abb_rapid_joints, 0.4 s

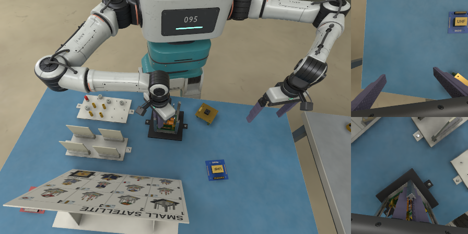R joints 80 43 -88 122 -98 89 141, 363 -149 909, -1 0 -100, -89 -46 0, 11. L joints 109 54 -108 105 100 -85 49, 449 269 989, 0 0 -100, 0 -100 0, 128. Torso joints 387. Base. Camera 734 -222 1603, -48 18 -86, 22 97 8
T_ROB_R: MoveAbsJ [80.4,43.4,-88.2,122.1,-98.1,89.5,141.5], vmax, fine, tool0;
T_ROB_R: g_MoveTo 10.6;
T_ROB_L: MoveAbsJ [109.2,54.3,-108.0,105.4,100.1,-84.9,48.9], vmax, fine, tool0;
T_ROB_L: g_MoveTo 128.0;
Set_torso [387.0];
Set_base [0.0,0.0,0.0];

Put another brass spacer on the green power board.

T_ROB_R: g_MoveTo 25.6;
Set_base [-0.1,0.0,0.0];
